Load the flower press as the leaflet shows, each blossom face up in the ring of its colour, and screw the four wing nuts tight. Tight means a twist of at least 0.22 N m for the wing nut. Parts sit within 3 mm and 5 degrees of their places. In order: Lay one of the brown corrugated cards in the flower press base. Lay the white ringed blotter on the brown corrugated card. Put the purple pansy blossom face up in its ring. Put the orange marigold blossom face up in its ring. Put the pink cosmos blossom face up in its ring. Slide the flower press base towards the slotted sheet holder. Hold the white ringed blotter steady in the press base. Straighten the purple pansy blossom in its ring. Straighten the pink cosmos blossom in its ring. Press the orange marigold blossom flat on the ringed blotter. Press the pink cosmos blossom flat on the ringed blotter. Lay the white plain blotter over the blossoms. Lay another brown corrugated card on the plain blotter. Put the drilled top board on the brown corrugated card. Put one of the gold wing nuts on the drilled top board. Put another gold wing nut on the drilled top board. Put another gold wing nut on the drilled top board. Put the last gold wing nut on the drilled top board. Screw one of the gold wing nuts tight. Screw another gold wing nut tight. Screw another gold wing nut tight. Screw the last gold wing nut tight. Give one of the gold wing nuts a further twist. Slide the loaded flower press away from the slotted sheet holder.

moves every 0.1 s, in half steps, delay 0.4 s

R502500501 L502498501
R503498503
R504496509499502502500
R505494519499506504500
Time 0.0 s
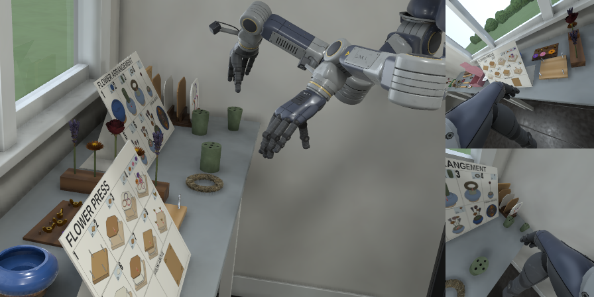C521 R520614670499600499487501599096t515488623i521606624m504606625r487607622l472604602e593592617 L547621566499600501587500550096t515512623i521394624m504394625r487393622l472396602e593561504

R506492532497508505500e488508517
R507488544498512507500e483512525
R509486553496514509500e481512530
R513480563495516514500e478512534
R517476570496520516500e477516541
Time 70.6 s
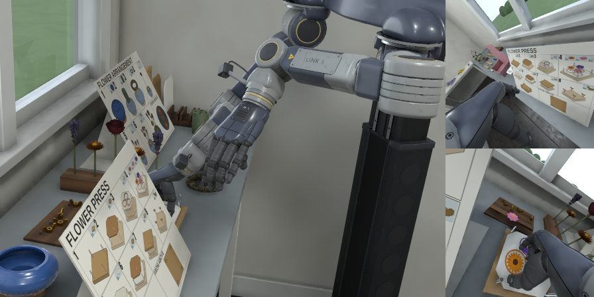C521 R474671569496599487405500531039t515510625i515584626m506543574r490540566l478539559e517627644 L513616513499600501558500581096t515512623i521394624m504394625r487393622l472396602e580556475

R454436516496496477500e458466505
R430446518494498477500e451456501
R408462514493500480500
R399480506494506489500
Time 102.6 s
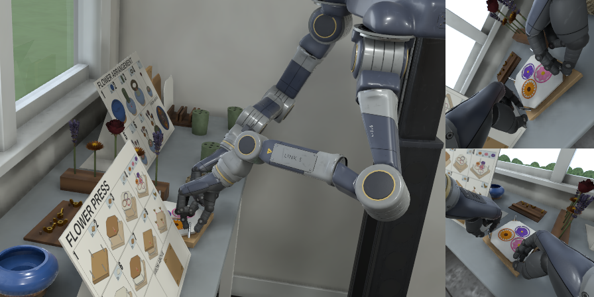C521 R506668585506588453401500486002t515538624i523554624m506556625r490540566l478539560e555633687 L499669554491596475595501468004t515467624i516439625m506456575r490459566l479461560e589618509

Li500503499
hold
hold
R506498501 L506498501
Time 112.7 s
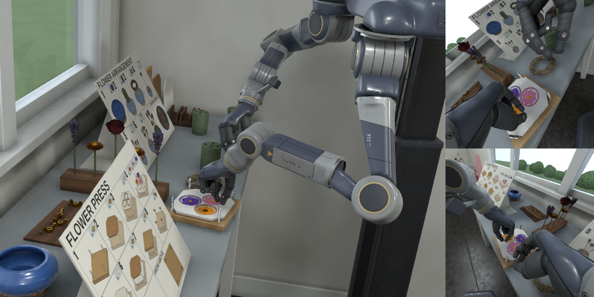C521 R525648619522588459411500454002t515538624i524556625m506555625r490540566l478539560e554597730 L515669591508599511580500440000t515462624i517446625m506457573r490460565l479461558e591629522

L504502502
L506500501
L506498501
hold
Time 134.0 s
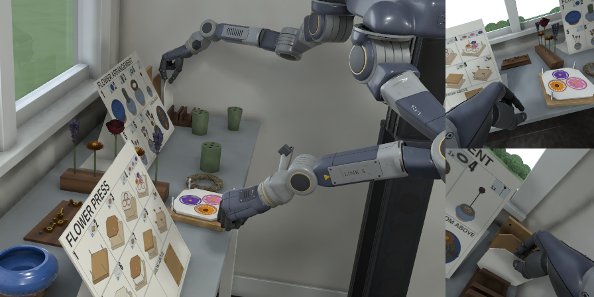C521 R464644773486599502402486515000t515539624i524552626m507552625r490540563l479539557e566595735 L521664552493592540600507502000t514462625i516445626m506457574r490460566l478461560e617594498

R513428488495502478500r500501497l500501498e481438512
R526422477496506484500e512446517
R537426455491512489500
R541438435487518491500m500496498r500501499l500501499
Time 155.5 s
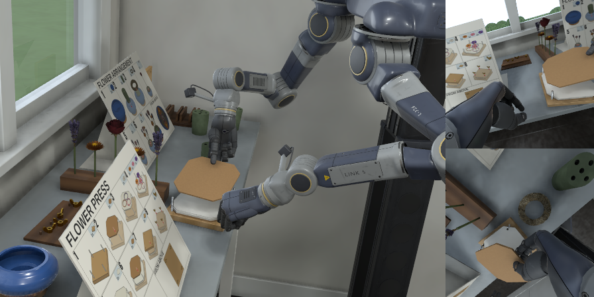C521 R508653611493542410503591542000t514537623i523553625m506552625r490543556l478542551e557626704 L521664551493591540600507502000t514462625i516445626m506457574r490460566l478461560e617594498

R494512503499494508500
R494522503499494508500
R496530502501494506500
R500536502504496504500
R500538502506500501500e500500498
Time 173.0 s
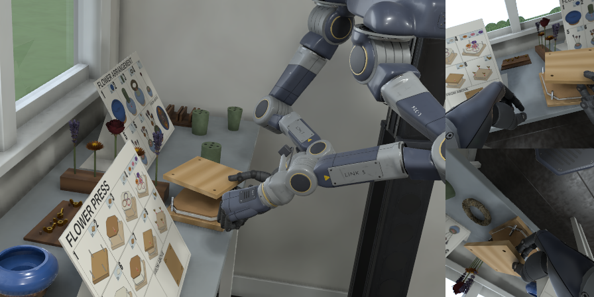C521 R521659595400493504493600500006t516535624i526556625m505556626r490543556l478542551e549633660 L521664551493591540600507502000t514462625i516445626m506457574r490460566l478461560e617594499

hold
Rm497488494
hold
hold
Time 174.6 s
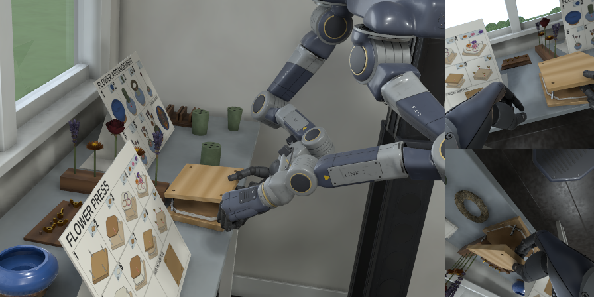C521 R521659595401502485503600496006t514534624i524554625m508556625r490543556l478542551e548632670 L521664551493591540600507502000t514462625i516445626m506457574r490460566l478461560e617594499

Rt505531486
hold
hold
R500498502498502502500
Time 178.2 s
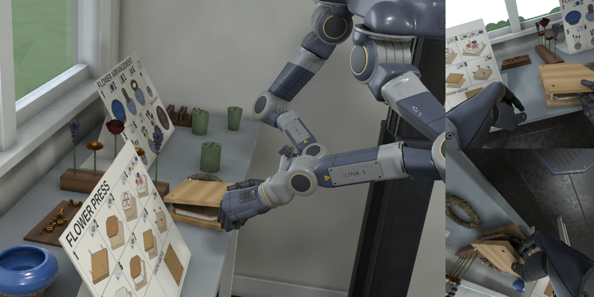C521 R521667595401497487499600491006t517533624i525555625m506554625r490543556l478542551e549633672 L521664551493591540600507502000t514462625i516445626m506457574r490460566l478461560e617594498

R498492502508498467500t505530486i495483493m499487494
R498494502508500467500
R500494500507500471500t505528487m499485492
R500496500505498477500
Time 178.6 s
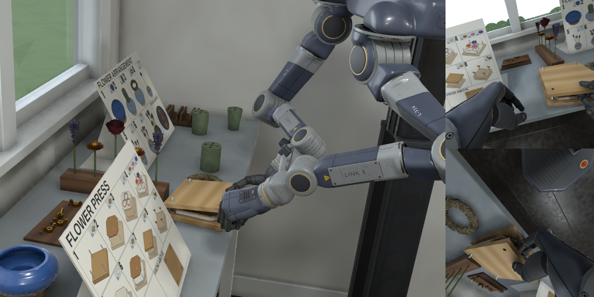C521 R521668595403522486522597497006t516536623i525556625m506557626r490543556l478542551e549633673 L521664551493591540600507502000t514462625i516445626m506457574r490460566l478461560e617594499

Rt505526488i498479491m500483491
R502498502500500496500
hold
Ri491480490
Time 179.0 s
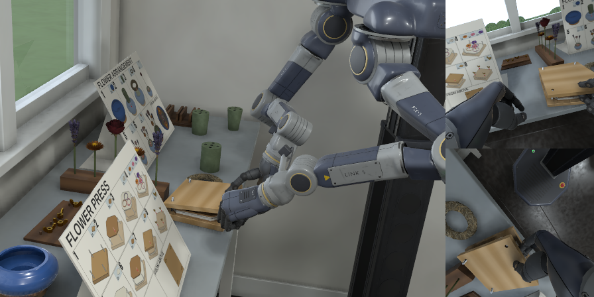C521 R521668595411543487543590503006t515538623i522559626m505558627r490543556l478542551e547632671 L521664551493591540600507502000t514462625i516445626m506457574r490460566l478461560e617594499

Rt503524489m495484491
Rt501511496i495492497m498493497
Rt501500500i502500500m501500500
R502496502t501498500i502502500m502502500
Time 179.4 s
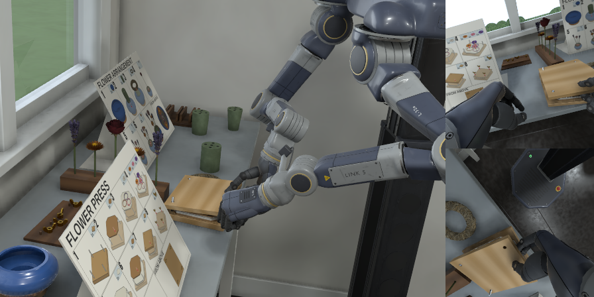C521 R521667595412546487546589503005t517537623i530557626m510558627r490543556l478542551e547632671 L521664551493591540600507502000t514462625i516445626m506457574r490460566l478461560e617594499

R500494502t501497500i502502499m501503499
R502492502t501496500i501503499m501503499
R504492502t500490501i500510499m500510498r500499502l500499501
R506494501t499492501i497511499m498509498r500498506l501498505
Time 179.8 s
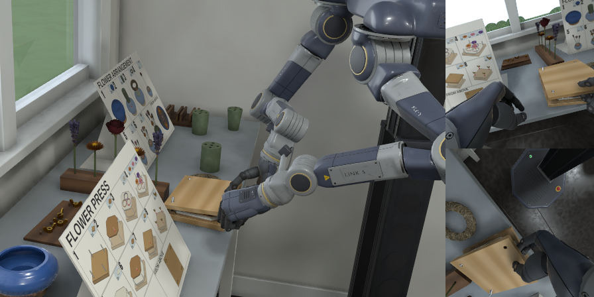C521 R521668595412546487546589503008t516536623i529559626m510560628r490543556l478542551e547632671 L521664551493591540600507502000t514462625i516445626m506457574r490460566l478461560e617594499

R510496499t498495501i494508499m497505499r500499504l500499503
R514498496i494503500m497500500r500497504l501499505
R516502498i494500500m498497500r500498504l501499504
R516506498i498497501
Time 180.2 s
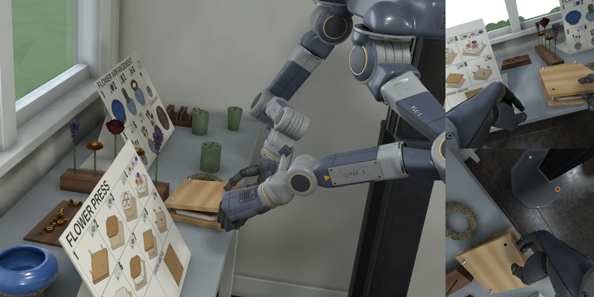C521 R521666595412547487547588503023t517529623i531567625m510567626r490542557l478541552e547632671 L521664551493591540600507502000t514462625i516445626m506457574r490460566l478461560e617594499

R516508498t500499500i499496500m499497499l500500502
R516506496500500500500i500495500m500499500r500500502l500500501
R520504496i500497500
R526494495i501499500m500501500r500501501
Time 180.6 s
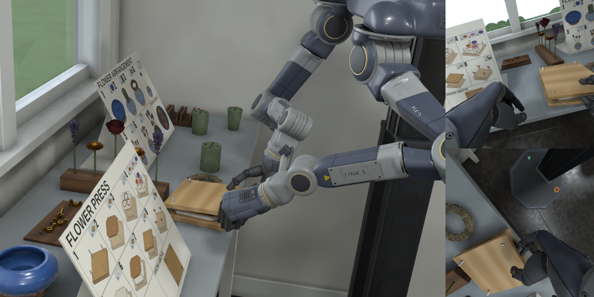C521 R524667594413547487547588503030t515526624i523573625m507569626r490539563l479539558e547632670 L521664551493591540600507502000t514462625i516445626m506457574r490460566l478461560e617594499

R531482492r500501501
R531478492
R524480495
R514486498
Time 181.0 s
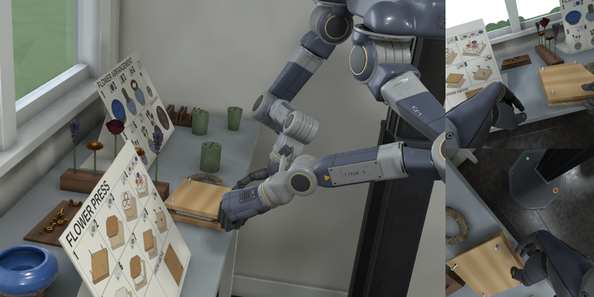C521 R527668593413547487547588504028t515525624i523568625m506568625r490539565l479539559e548632668 L521664551493591540600507502000t514462625i516445626m506457574r490460566l478461560e617594499

hold
hold
hold
Rt500498501i500503501m500498499
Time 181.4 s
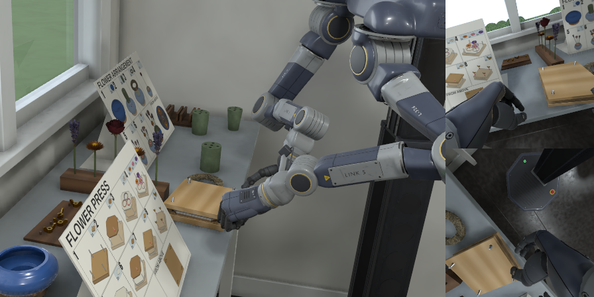C521 R533664591413547487547588504028t515525624i524568625m506569625r490540566l479539559e548632665 L521664551493591540600507502000t514462625i516445626m506457574r490460566l478461560e617594499

Rt500489502i498514503m499488491
Rt500476501i495526501m499479475
Rt500469499i495530498m500478458
Rt500474497i494523496m501488465
Ri495512497m501497480
Rm501499493
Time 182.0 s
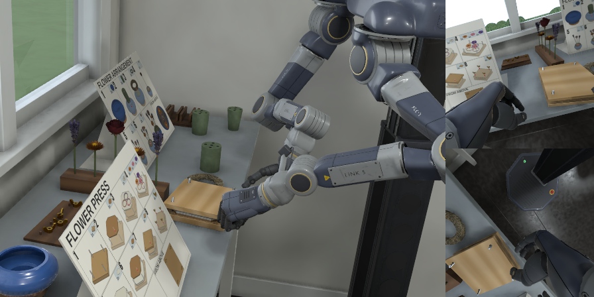C521 R533663591413547487547588504032t515521625i524573627m506564622r490540566l479539559e548632664 L521664551493591540600507502000t514462625i516445626m506457574r490460566l478461560e617594499

Rm500500495
Rt500501500i500499500
R502498504498504500500t500509501i500491501
R503498508494508501500t500514501i500484501
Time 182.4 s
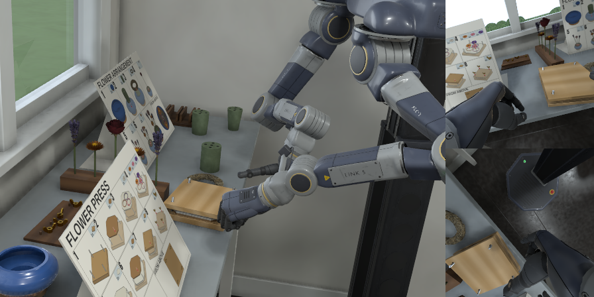C521 R533663591413547487547588504069t515490624i516605624m506543580r490540566l479539559e548632664 L521664551493591540600507502000t514462625i516445626m506457574r490460566l478461560e617594499

R506496513488516501500t500515501i500484501
R510494521484524500500t500512500i500486500
R513490523480528500500t500513500i500487500
R515488522478530501500t500513500i500487500
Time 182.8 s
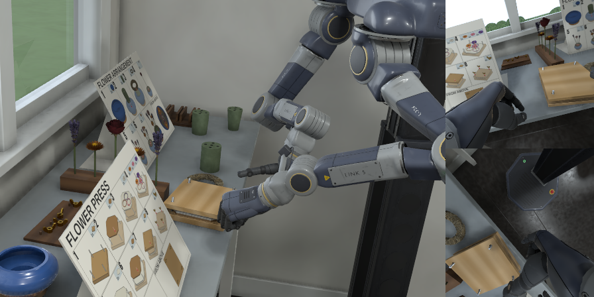C521 R533663591412547488547588503066t515491624i515602624m506543575r490540566l479539559e548632664 L521664551493591540600507502000t514462625i516445626m506457574r490460566l478461560e617594499

R515488522478532501500t500512500i500488500
R515488522478530501500t500510500i500489500
R515488522478530501500t500509500i500496500
R515486524478530501500t500509500i500496500
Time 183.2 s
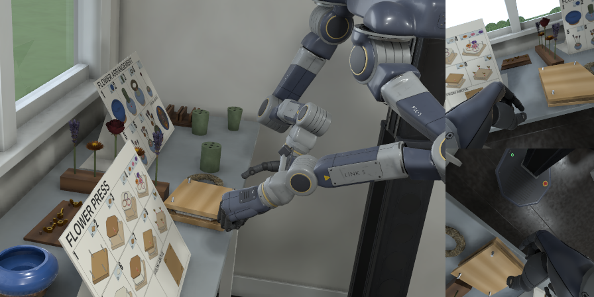C521 R534662595411546497546588485039t515509624i515582625m506543575r490540566l479539559e553635668 L521664551493591540600507502000t514462625i516445626m506457574r490460566l478461560e617594499

R513486525478530501500t500502499i500495499
R511486525476532501500t500500499i499500500
R507486527476532499500t500504499i500497499
R505486528478530499500t501516496i502487496m500500497r500500498l500500498
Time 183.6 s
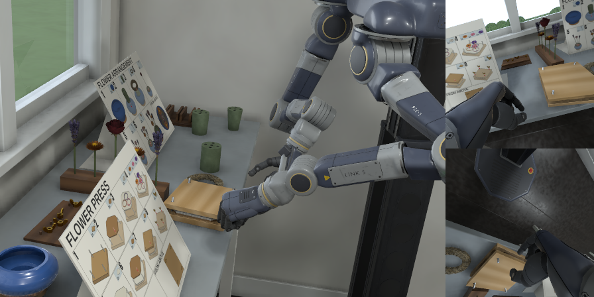C521 R537659600412546510540583461019t515522625i515569625m506543575r490540566l479539559e562638673 L521664551493591540600507502000t514462625i516445626m506457574r490460566l478461560e617594499

R503488528478530499500t503527492i504475492r500500497l501500497
R501488528478530499500t500497501i499502501m500500501r500500501l500500501
R499488528477530497500t499488504m500500502r500500502l500500502
R497488529477530497500i498512504
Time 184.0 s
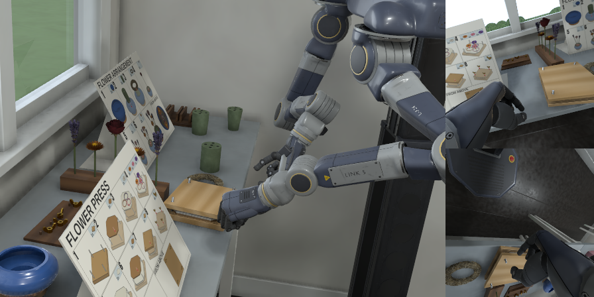C521 R539656606416550521528574438014t515526624i515567625m506543575r490540566l479539559e564638678 L521664551493591540600507502000t514462625i516445626m506457574r490460566l478461560e617594498

R493488529477530497500
R491488529477530497500
R489488529477530497500e496488535
R487490528475530497500e500488536
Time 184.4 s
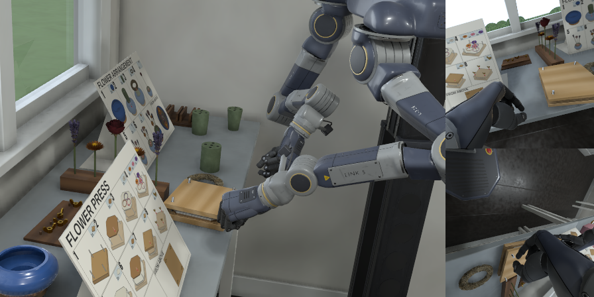C521 R540654612423556530513561422003t516533623i516561624m506543574r490540566l478539559e559635684 L521664551493591540600507502000t514462625i516445626m506457574r490460566l478461560e617594498

R485492528475530497500e502484536
R485492528477530497500
R485492526477530495500
R483492526477530495500
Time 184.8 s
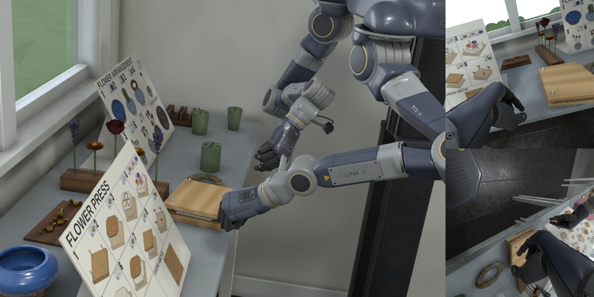C521 R538652618432564537496547412011t515528624i515565626m506543574r490540566l478539560e557632692 L521664551493591540600507502000t514462625i516445626m506457574r490460566l478461560e617594498

R481492526477530495500
R481494526477530495500
R481494526477530497500
R481494526477528495500
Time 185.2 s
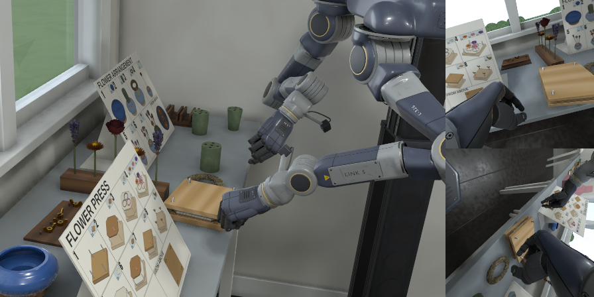C521 R535651624443572539476531408011t515528624i515565626m506543574r490540566l478539560e557629700 L521664551493591540600507502000t514462625i516445626m506457574r490460566l478461560e617594498

R481494526477528495500
R479494525477530495500
R479494525479530494500e537496520
R477494527479530494500
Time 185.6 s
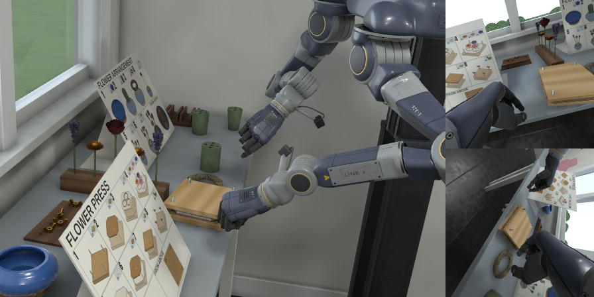C521 R530650629455581537456516411011t515528624i515565626m506543574r490540566l478539560e560625708 L521664551493591540600507502000t514462625i516445626m506457574r490460566l478461560e617594498

R479496525477530493500
R479496525479532492500
R479496527479532494500 L501494506
R479496527479530494500 L497488512e500508504
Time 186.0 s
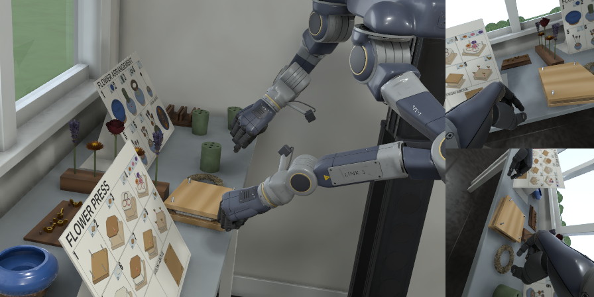C521 R526649634466589531438504421011t515528624i515565626m506543574r490540566l478539560e566623714 L521664551493591540600507502000t514462625i516445626m506457574r490460566l478461560e617594498

R477496527479530494500 L495476527500498500500e497518508
R477496525479530492500 L490464539498496498500e491528509
R479498527481532492500e520502500 L487458546496492496500e483536512
R479496527481532492500e509494507 L488456550494488497500e469540510
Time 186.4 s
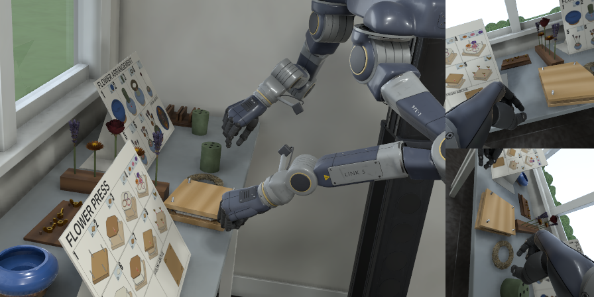C521 R521648639478595523422496438011t515528624i515565626m506543574r490540566l478539560e574622717 L521664552493592540600507502000t514462625i516445626m506457574r490460566l478461560e617594499

R479496527481532492500 L488454552491488495500e452538506
R479496527481532492500 L490452552491486495500e434532500
R481496526481532494500e514502498 L496452551491486495500e426538506
R483496528481532494500e503494510 L502454550492486497500e426552523
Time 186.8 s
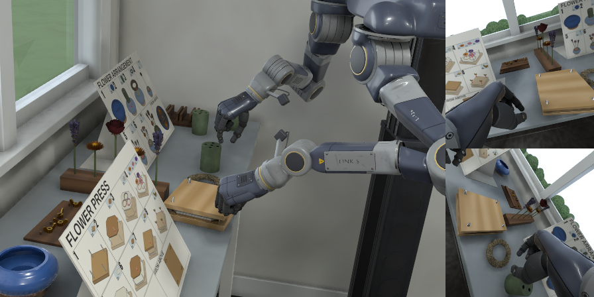C521 R516648644488599512409493459011t515528624i515565626m506543574r490540566l478539560e580622717 L519657559493592538600505505000t514462625i516445626m506457574r490460566l478461560e615600501

R487496530483530492500e508500501 L508458551493488495500
R489494529483528492500 L514462551493488495500
R493494523487524495500 L515472539494490497500
R498496514494516497500e500498502 L511484527496492496500
